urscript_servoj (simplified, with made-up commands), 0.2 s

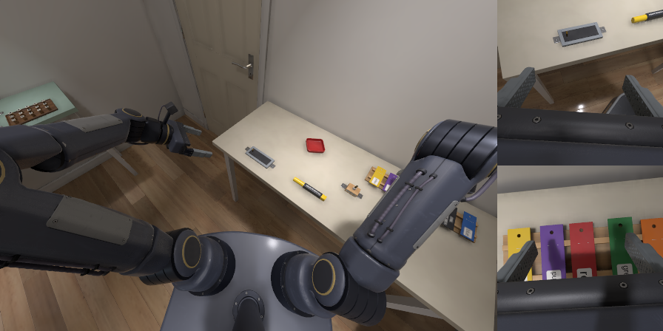R joints 10 41 -57 88 72 29 110, 474 -622 80, 48 -31 -82, -55 -84 0, 110. L joints 14 1 -8 115 37 53 79, 420 235 233, 43 -61 -67, -81 -58 1, 110. Torso joints 530. Base. Camera 43 10 683, 56 8 -83, 15 -99 0
right: servoj([0.1711, 0.7160, -0.9990, 1.5424, 1.2615, 0.5130, 1.9114])
right: rq_move(0)
left: servoj([0.2510, 0.0115, -0.1382, 2.0144, 0.6480, 0.9185, 1.3725])
left: rq_move(0)
set_torso([0.530])
set_base([0.000, 0.000, 0.0000])

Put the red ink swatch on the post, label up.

right: servoj([0.1871, 0.7159, -0.9724, 1.5577, 1.2910, 0.4891, 1.8690])
right: rq_move(93)
set_base([0.000, 0.000, 0.0003])
